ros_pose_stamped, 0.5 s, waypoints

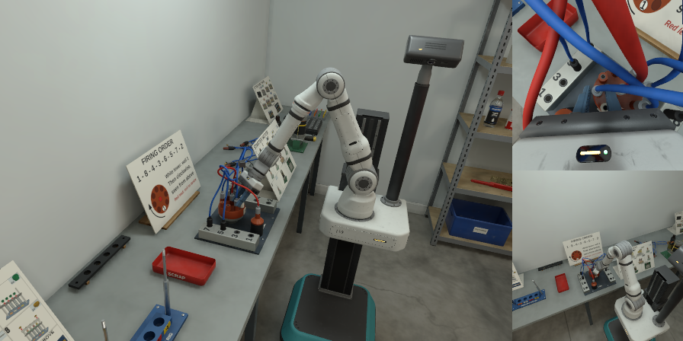R 223 -465 925, 42 -42 -80, -70 -71 0, 26. Base. Camera 1424 -61 1716, -86 -24 -45, -30 95 6
pose: {position: {x: 0.2229, y: -0.4651, z: 0.9251}, orientation: {x: 0.878, y: -0.361, z: 0.290, w: 0.121}}
gripper: {position: 0.0264}
base: {forward: 0.0000, left: 0.0000, turn_left: 0.000}

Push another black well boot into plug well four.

pose: {position: {x: 0.1806, y: -0.4161, z: 1.0371}, orientation: {x: 0.853, y: -0.389, z: 0.326, w: 0.120}}
base: {forward: 0.0002, left: 0.0000, turn_left: 0.000}
